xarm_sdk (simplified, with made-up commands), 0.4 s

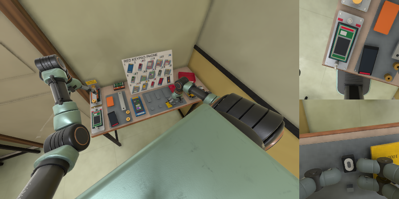R 370 -479 19, 0 1 -100, 32 95 1, 17, tips 0 -18 130, 12 17 130, -12 17 130. L 626 88 245, 0 0 -100, 0 -100 0, 126, tips 0 75 145, 12 -74 147, -12 -74 147. Base. Head -35 55. Camera 113 -43 735, 46 -32 -82, -57 -82 0
right.set_servo_cartesian([369.8, -479.2, 19.2, 179.7, -0.2, 161.3])
right.set_gripper_position(118)
right.move_thumb(0.0, -17.9, 129.6)
right.move_index(11.5, 16.5, 130.4)
right.move_middle(-11.5, 16.7, 130.2)
left.set_servo_cartesian([625.5, 88.0, 244.6, -179.9, 0.1, 0.1])
left.set_gripper_position(850)
left.move_thumb(0.0, 75.2, 145.4)
left.move_index(11.5, -74.1, 146.5)
left.move_middle(-11.5, -74.1, 146.5)
base.move(0.0, 0.0, 0.0)
head.move(-34.8, 55.4)

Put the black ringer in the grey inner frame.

right.set_servo_cartesian([370.1, -478.8, 11.8, 180.3, 0.0, 161.3])
right.set_gripper_position(115)
right.move_thumb(0.0, -17.5, 128.9)
right.move_index(11.5, 16.7, 130.3)
right.move_middle(-11.5, 16.9, 130.1)
left.set_servo_cartesian([625.5, 87.9, 244.6, -180.0, 0.1, 0.1])
base.move(0.2, -0.1, 0.0)
head.move(-34.7, 55.3)
